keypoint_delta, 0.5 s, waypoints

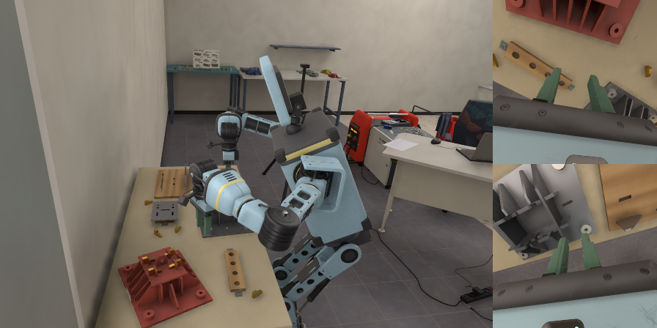R -50 668 1409, 0 100 0, -7 0 100, 22. L -112 672 993, 0 100 0, -56 0 83, 44. Base. Camera 1677, 2 40 92, 100 -5 0

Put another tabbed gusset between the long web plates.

R506523596473500501523500499 L500500500 B500500500
